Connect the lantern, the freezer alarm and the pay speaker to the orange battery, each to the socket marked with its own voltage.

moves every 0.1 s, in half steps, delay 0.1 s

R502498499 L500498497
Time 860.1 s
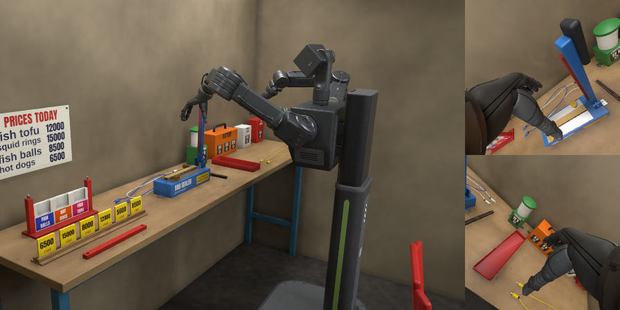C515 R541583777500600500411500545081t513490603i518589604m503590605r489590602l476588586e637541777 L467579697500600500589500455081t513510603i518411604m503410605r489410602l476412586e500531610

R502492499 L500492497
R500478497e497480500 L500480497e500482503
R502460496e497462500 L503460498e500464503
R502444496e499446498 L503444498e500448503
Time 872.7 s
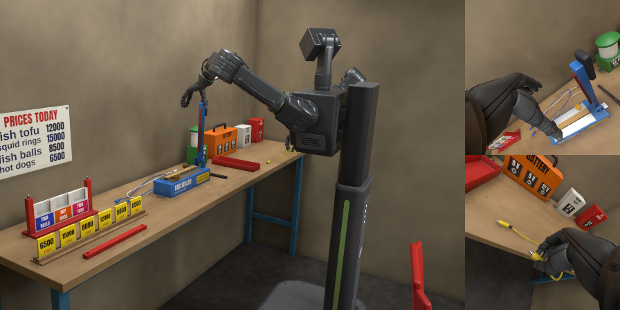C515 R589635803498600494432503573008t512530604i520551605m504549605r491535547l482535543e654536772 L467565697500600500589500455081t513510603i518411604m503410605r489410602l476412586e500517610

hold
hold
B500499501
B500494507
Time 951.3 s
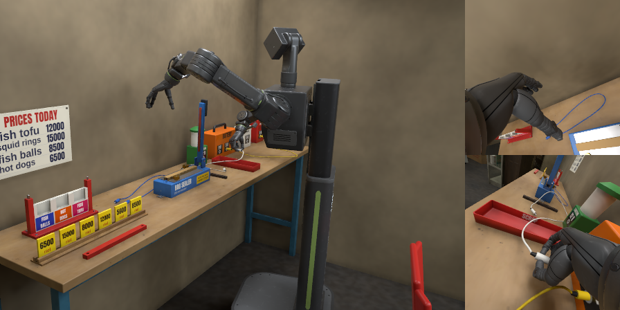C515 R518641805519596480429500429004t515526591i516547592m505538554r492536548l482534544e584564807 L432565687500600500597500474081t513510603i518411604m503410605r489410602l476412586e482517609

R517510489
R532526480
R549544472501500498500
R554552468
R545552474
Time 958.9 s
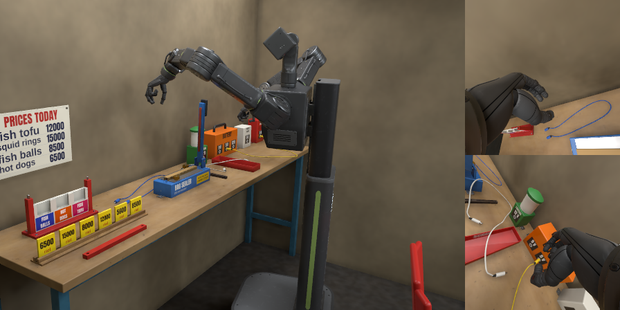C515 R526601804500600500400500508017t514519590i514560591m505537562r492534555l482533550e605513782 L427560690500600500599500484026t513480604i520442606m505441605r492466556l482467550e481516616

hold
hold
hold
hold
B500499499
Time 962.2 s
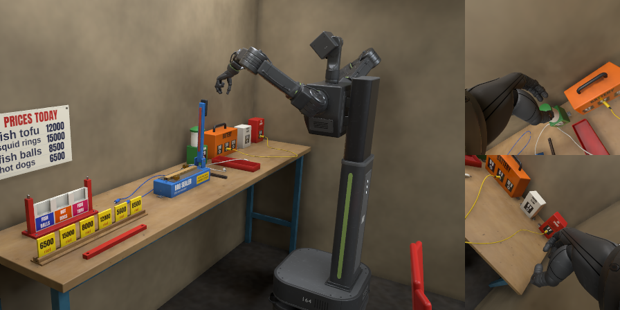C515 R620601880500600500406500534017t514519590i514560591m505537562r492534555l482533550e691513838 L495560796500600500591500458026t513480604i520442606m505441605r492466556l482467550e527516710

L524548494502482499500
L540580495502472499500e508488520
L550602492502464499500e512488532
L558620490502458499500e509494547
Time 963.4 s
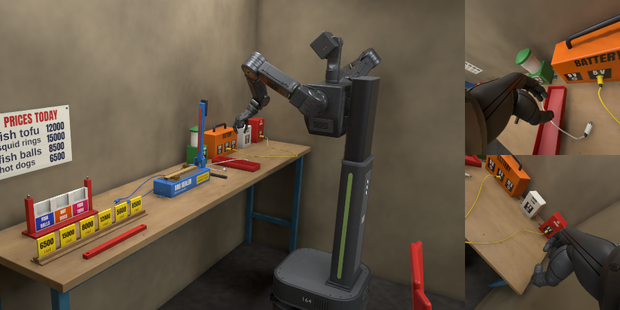C515 R620601880500600500406500534017t514519590i514560591m505537562r492534555l482533550e691513838 L522616793499600504596500527026t513480604i520442606m505441605r492466556l482467550e530525740

L552614491503460501500e505582571
L538592491502470499500e505570554
L526566493502482499500
L515540494500490500500
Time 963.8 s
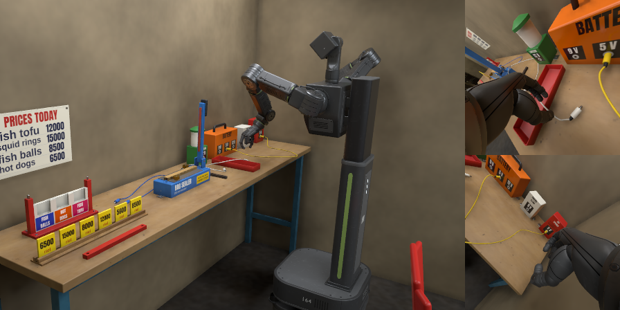C515 R620601880500600500406500534017t514519590i514560591m505537562r492534555l482533550e691513838 L529632792498600505589500545026t513480604i520442606m505441605r492466556l482467550e531537750

L507522496e493532504
L504510498e492522497
Le494514497
hold
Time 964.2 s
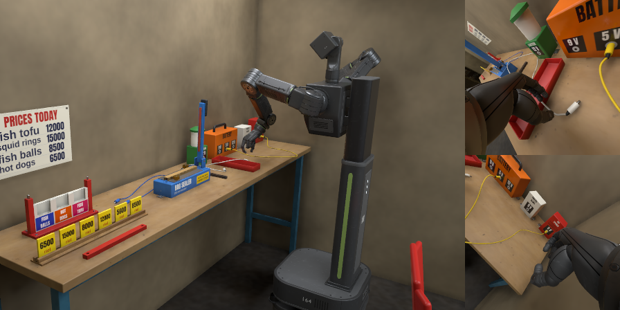C515 R620601880500600500406500534017t514519590i514560591m505537562r492534555l482533550e691513838 L530636792497600504588500547026t513480604i520442606m505441605r492466556l482467550e530541750

L501500497
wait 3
L498508510t500499500m500501500
L497520524502502499500t500498500i500501500m500502500e502530512
L496536540502504499500t500495499i500504499m500503499l500500499e499558516
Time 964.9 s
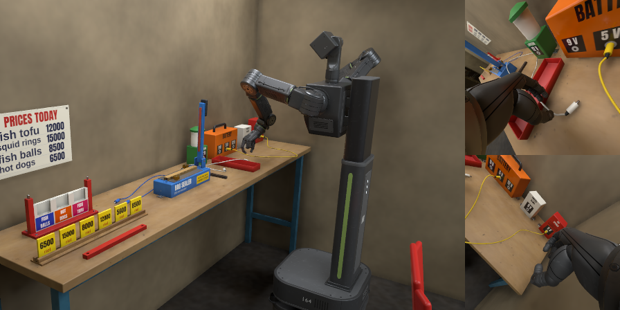C515 R620601880500600500406500534017t514519590i514560591m505537562r492534555l482533550e691513838 L529637793498600504589500547025t513480604i520442606m505442605r492466556l482467550e530543751

L496548545503506501500t500498500i500502500m500502500e500572518
L497554533t500495499i500504499m500503499e501572515
L499554516t500500501i500501500m500501500e502564512
Re501502502 L500546504t500495499i500503499m500502499
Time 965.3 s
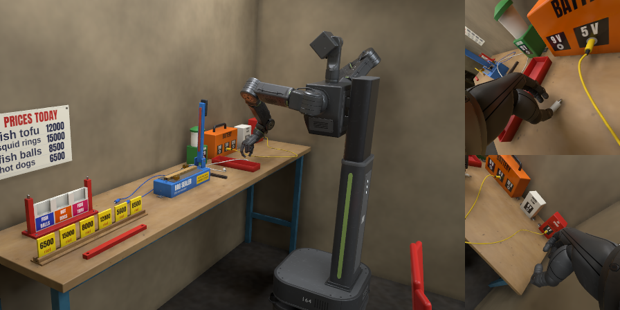C515 R620601880500600500406500534017t514519590i514560591m505537562r492534555l482533550e691513838 L529644799498600505590500544018t513476604i520445605m505445605r492466555l482467550e530552753

L500534500t500501501i500499501m500500501l500500501
L501520497t500501500
hold
L501502497500500500500
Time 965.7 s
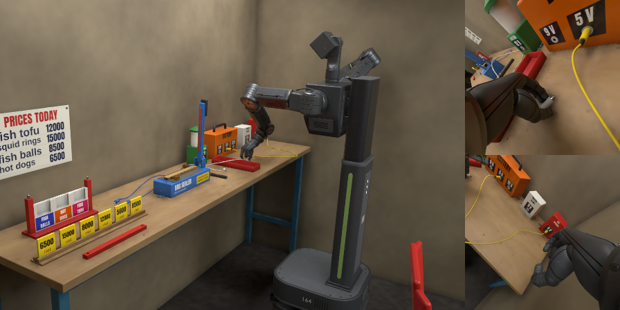C515 R620601880500600500406500534017t514519590i514560591m505537562r492534555l482533550e691513838 L529650800497600505590500544018t513476604i520445606m505445605r492466556l482467550e530559754

Lt500497500i500504499m500503500
Lt500495500i500507499m500505500
hold
Lt500496500i500505500m500505500
Lt500501500i500499500m500505500
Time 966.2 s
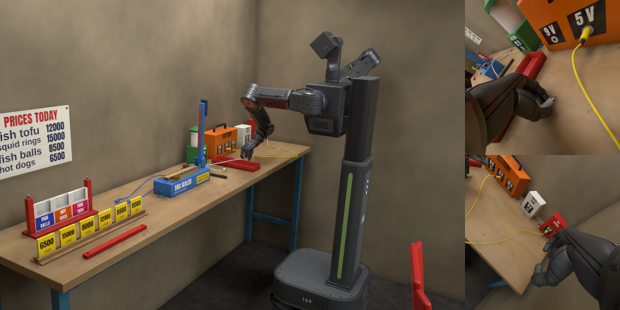C515 R620601880500600500406500534017t514519590i514560591m505537562r492534555l482533550e691513838 L529650800497600505590500544011t513473605i520449605m505449605r492466556l482467550e530559754

hold
Lt500493498i499504499m500501499l501500499
Lt502483495i499509498m499504498r500500498l501500498
Lt503475490i498512496m499508496
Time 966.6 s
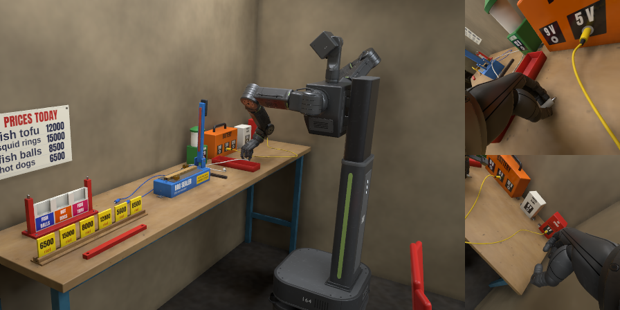C515 R620601880500600500406500534017t514519590i514560591m505537562r492534555l482533550e691513838 L529650800497600505590500544011t513474605i520449605m506452605r492466556l482467550e530559754

L501502497t503476490i498512495m499510495r500500497l501500498
Li498513495l500500498
Lr500500498
L501504497r500500498l500500498
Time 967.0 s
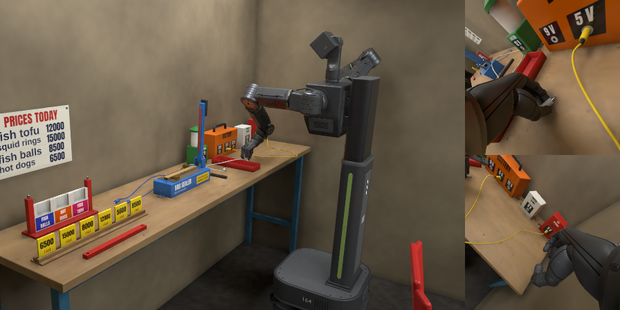C515 R620601880500600500406500534017t514519590i514560591m505537562r492534555l482533550e691513838 L529650800497600505590500544007t513471604i520451605m505451605r492466552l482467547e530559754

Lr500500498
hold
Lr500500498l500499498
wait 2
L501480497r500499498l500499499e502482499
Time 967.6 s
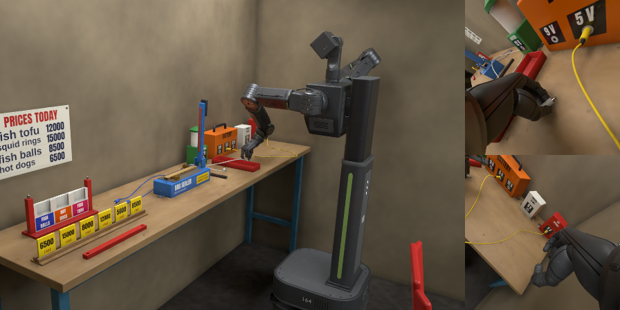C515 R620601880500600500406500534017t514519590i514560591m505537562r492534555l482533550e691513838 L529650800497600505590500544007t513471604i521451605m505451605r492467549l482466544e530559754

L496452497503496496500e496456493
L487420496507486487500e488428477
L475404490515472477500e479414455
L466418486524458467500r499499499l500499499
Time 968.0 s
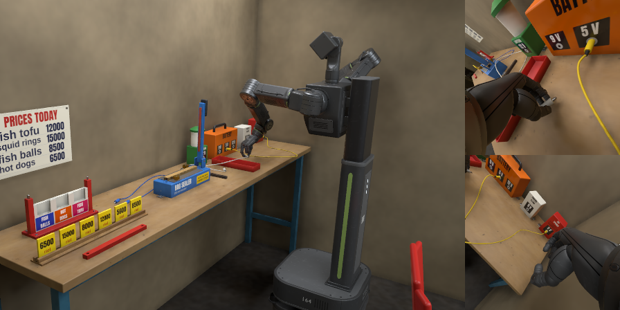C515 R620601880500600500406500534017t514519590i514560591m505537562r492534555l482533550e691513838 L527642800501600507588496548007t512471604i521451605m505451605r492466548l482465544e529553753

L460444483530450462500
L458470479536444461500
L458490479540444464500
L460508480542446467500
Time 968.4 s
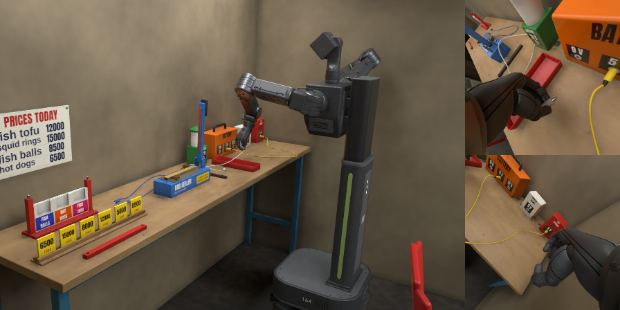C515 R620601880500600500406500534017t514519590i514560591m505537562r492534555l482533550e691513838 L521633798517595527567469567007t512471604i521451605m505451605r491465547l482464543e523546740

L462524483538452474500
L466534491528464481500
L470538498517478489500i496513494r500499500
L479530502509490495500
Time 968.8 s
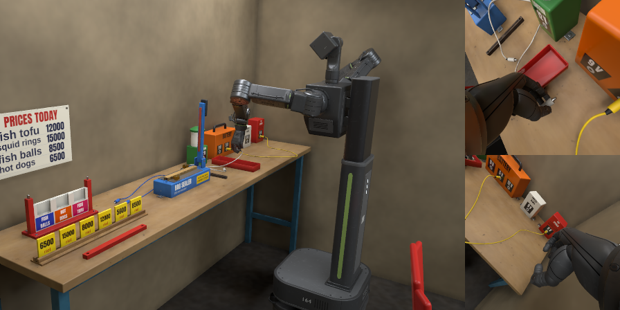C515 R620600880500600500406500534017t514519590i514560591m505537562r492534555l482533550e691513838 L515637796520584551541445573007t512471604i520451605m505451605r491465547l482464543e517553725

L488520502
hold
L499504498
L499500498
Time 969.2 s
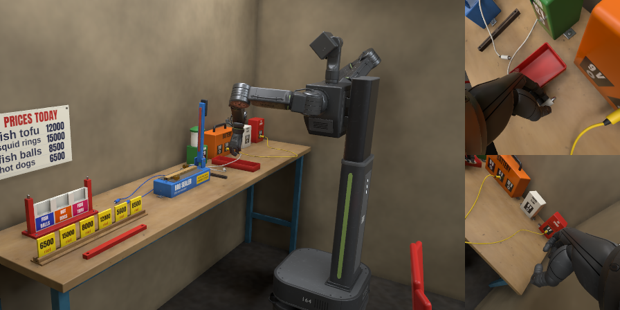C515 R620601880500600500406500534017t514519590i514560591m505537562r492534555l482533550e691513838 L513640797520583553539444573007t512471604i518451605m505451605r491464547l482464543e516555725

hold
hold
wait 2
L484502508500502500500
L463506519499504498500
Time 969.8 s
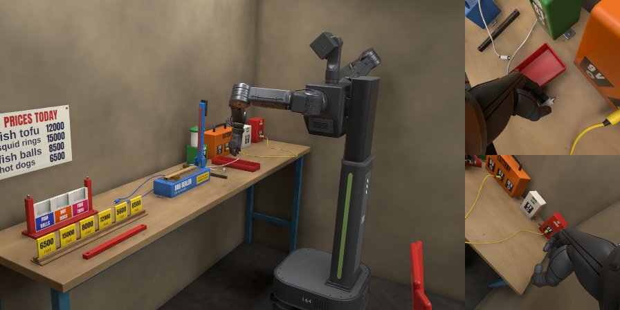C515 R620601880500600500406500534017t514519590i514560591m505537562r492534555l482533550e691513838 L513640797519583553540444573007t512471604i518451605m505451605r491464547l482464543e516555726

L439508534499506498500
L426508540500506496500
L430506538
L445502528500502500500
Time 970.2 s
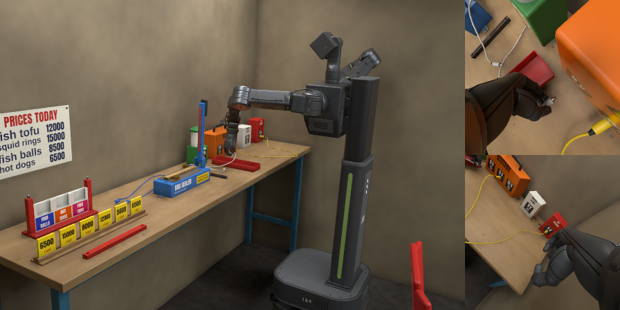C515 R620601880500600500406500534017t514519590i514560591m505537562r492534555l482533550e691513838 L505641802522583551541444572007t512471604i518451605m505451605r491464547l482464543e518559730

L468500517
hold
L496498502
hold
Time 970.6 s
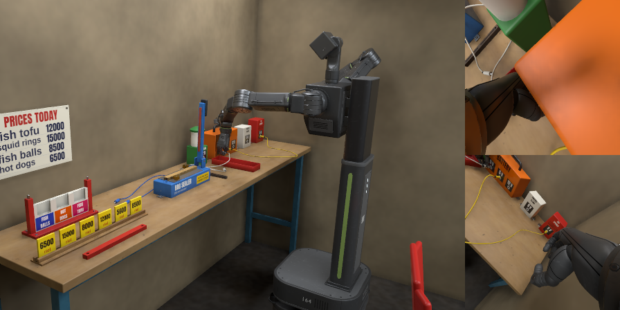C515 R620601880500600500406500534017t514519590i514560591m505537562r492534555l482533550e691513838 L498642806523583551541444572007t512471604i518451605m505451605r491464547l482464543e519563734

hold
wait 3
Lt502478491
hold
hold
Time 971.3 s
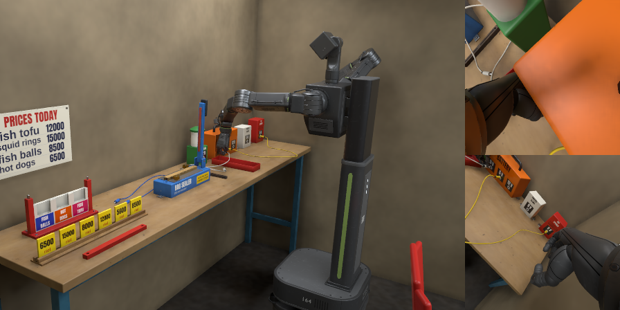C515 R620601880500600500406500534017t514519590i514560591m505537562r492534555l482533550e691513838 L497642806523583551541444572007t512471604i518451605m505451605r491464547l482464543e519563735

hold
L497498499
L496500500502502499500
L495500503
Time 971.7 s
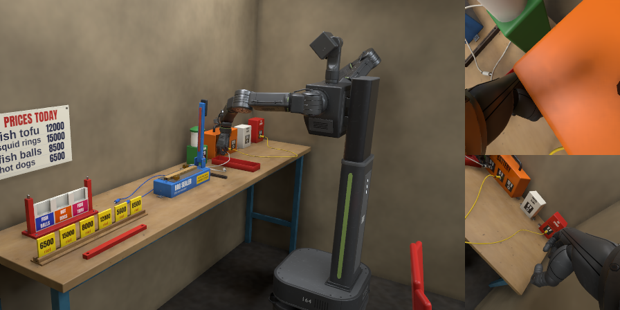C515 R620601880500600500406500534017t514519590i514560591m505537562r492534555l482533550e691513838 L497642806523583551541444572007t511471604i518451605m505451605r491464547l482464543e519563735

L493500504
L493498504499498498500
L490498503499496498500
L490498503499492498500
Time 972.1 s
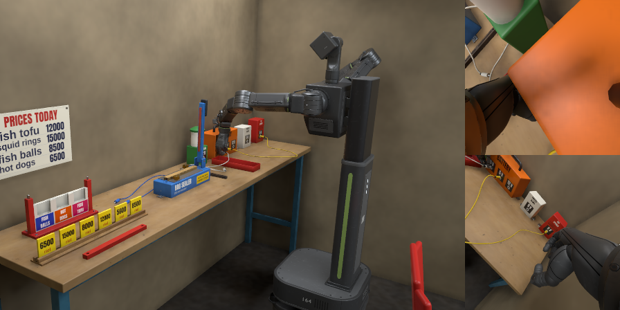C515 R620600880500600500406500534017t514519590i514560591m505537562r492534555l482533550e691513838 L496642807524583551541444572007t510471604i518451605m505451605r491464547l482464543e520564736

L488498504499488498500
L491498505
Lt507478491i500513495m500511495
hold
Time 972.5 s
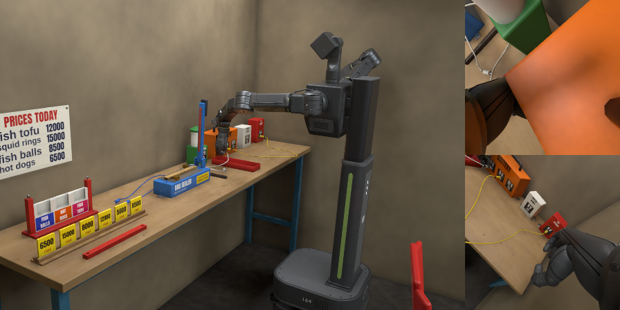C515 R621600880500600500406500534017t514519590i514560591m505537562r492534555l482533550e691513838 L495642807522583551536444574007t509471604i518451605m504451605r491464547l482464543e521565737

hold
L493496504502496499500
L492496506502494499500
L492496506502494499500t508478491
L492496506500494500500
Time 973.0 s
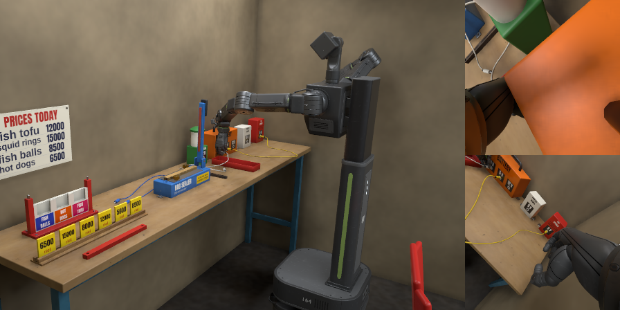C515 R621600880500600500406500534017t514519590i514560591m505537562r492534555l482533550e691513838 L495642807522583552535444575007t509471604i520452605m505450605r491464547l482464543e521565738

hold
hold
Lt510478491
hold
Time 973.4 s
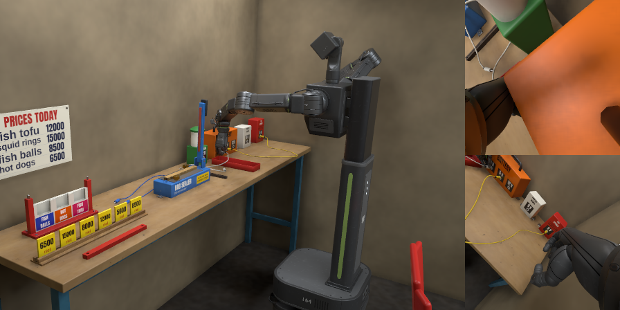C515 R621600880500600500406500534017t514519590i514560591m505537562r492534555l482533550e691513838 L495642808521583552532444576007t509471604i520451605m505450605r491464547l482464543e521566739

hold
L495496503504504503500
L496496502504508503500t510479492
L498496501503512505500
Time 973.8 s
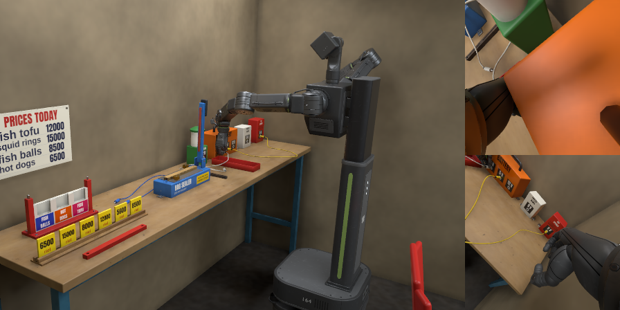C515 R621600880500600500406500534017t514519590i514560591m505537562r492534555l482533550e691513838 L495642808522583552533444576007t510471604i520451605m505451605r491464547l482464543e521565738

L500496500503512505500t507484494i498510496m500508496
Lt502494499i499503499m500502499
Lt499500500i500499500m500499500
Lt499501500m500498500
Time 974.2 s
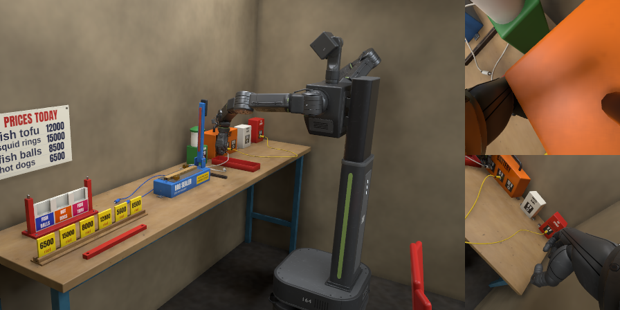C515 R620601880500600500406500534017t514519590i514560591m505537562r492534555l482533550e691513838 L495642808523583552538444573009t511472605i520450606m505450605r491464547l482464543e520565737

Lt499502500i500499500m500498500
Lt500502500i500499500m500498500
Lt500505500i500496500m500495500r500501501l500501501
Lt502504500i500496499m500496500l500502504
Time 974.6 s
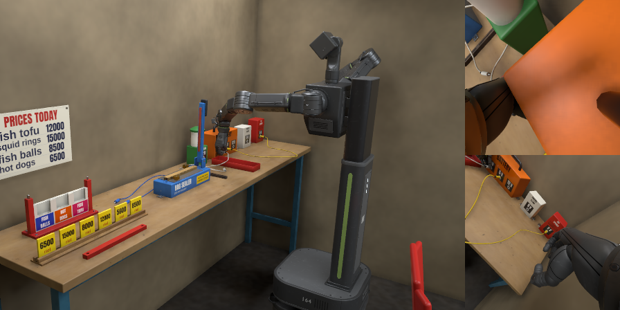C515 R620601880500600500406500534017t514519590i514560591m505537562r492534555l482533550e691513838 L495642808523583552539444573013t510473605i520447606m505448605r491464547l482464543e520565737

Li499497499m500498500r500501505l500501503
Lt502501500r500501504l501501504
L501500497500502500500l500500503
L504502495502506504500r500502503l500500501e499492503
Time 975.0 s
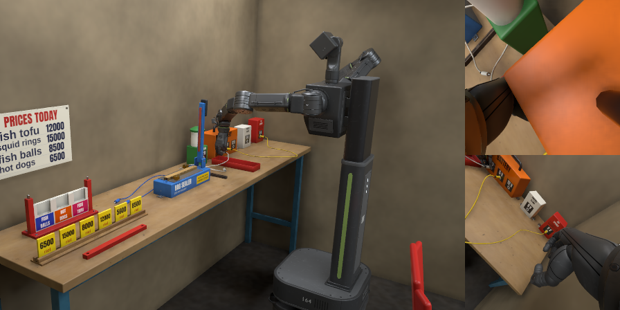C515 R620601880500600500406500534017t514519590i514560591m505537562r492534555l482533550e691513838 L495642808523583552539444573020t512477605i520444605m505444605r492466551l482466547e520565737

L508502494504512507500i500501500r500501503l500500501e496488493
L511502490506518511500r500500502
L512504489506520511500r500500501
L514504488506520511500r500499501l500500501
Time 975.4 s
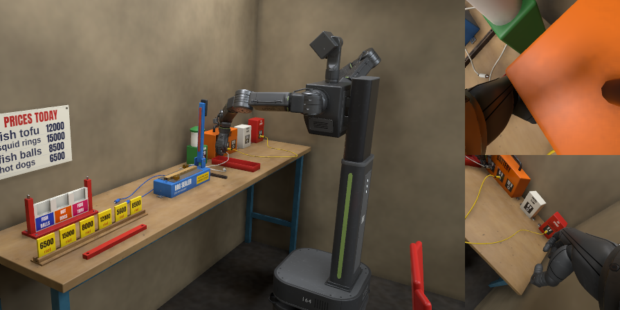C515 R620601880500600500406500534017t514519590i514560591m505537562r492534555l482533550e691513838 L496642808523583552545444570020t512477605i520444605m505445605r492467554l481466548e520563736

L513504491505518509500
L510504493504514507500m500498501
Lm501497501
hold
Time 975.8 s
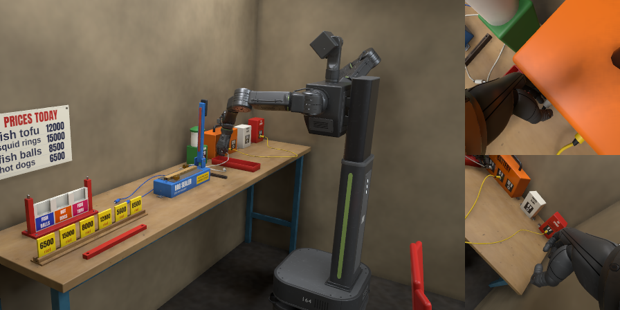C515 R620601880500600500406500534017t514519590i514560591m505537562r492534555l482533550e691513838 L498642806524583551555445563019t512477605i520445605m505446605r492466555l481466549e519561733

Lt500497500i500501500m500501500l501501501
L501502497t500495500i500503500m500504500
Lt500495500i500503500m500504500
Lt500495500i500504500m500504500
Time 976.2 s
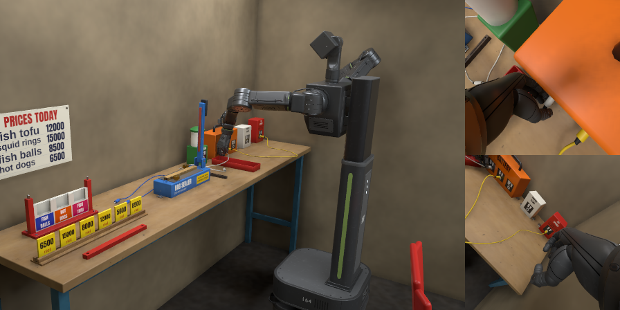C515 R620601880500600500406500534017t514519590i514560591m505537562r492534555l482533550e691513838 L498643806524583551557445562014t512474605i520446605m506449605r492466555l482467550e518561732

Lt501500500i500504500m500505500
Li500504500m500505500
Li500499500m500505500
Lt500498500i500501500
